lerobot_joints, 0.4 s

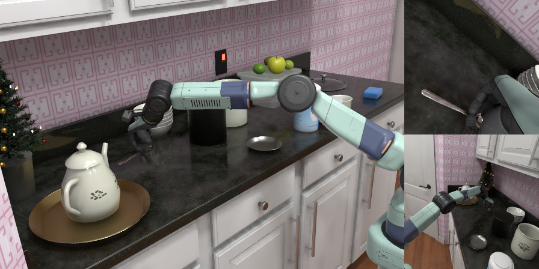R joints 66 61 24 32 -46 60 44, 397 -721 38, 0 0 -100, 0 -100 0, 0, tips 17 37 106, 19 52 108, 6 44 65, -10 41 59, -21 40 53. Camera 1059 313 583, -62 -69 -38, -73 68 -5
{"j1.pos": 66.0, "j2.pos": 60.9, "j3.pos": 24.3, "j4.pos": 32.4, "j5.pos": -45.6, "j6.pos": 60.5, "j7.pos": 43.7, "grip.pos": 0, "thumb_x.pos": 17.2, "thumb_y.pos": 37.3, "thumb_z.pos": 106.1, "index_x.pos": 19.1, "index_y.pos": 51.8, "index_z.pos": 107.5, "middle_x.pos": 6.5, "middle_y.pos": 43.7, "middle_z.pos": 65.3, "ring_x.pos": -9.7, "ring_y.pos": 40.9, "ring_z.pos": 58.5, "little_x.pos": -21.3, "little_y.pos": 40.3, "little_z.pos": 52.9}

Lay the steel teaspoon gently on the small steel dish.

{"j1.pos": 68.7, "j2.pos": 54.4, "j3.pos": 23.6, "j4.pos": 44.2, "j5.pos": -45.8, "j6.pos": 56.0, "j7.pos": 48.0, "grip.pos": 0, "thumb_x.pos": 17.6, "thumb_y.pos": 41.2, "thumb_z.pos": 104.0, "index_x.pos": 19.3, "index_y.pos": 49.1, "index_z.pos": 106.1, "middle_x.pos": 6.5, "middle_y.pos": 44.5, "middle_z.pos": 64.5, "ring_x.pos": -10.5, "ring_y.pos": 41.2, "ring_z.pos": 58.0, "little_x.pos": -21.2, "little_y.pos": 41.0, "little_z.pos": 52.5}
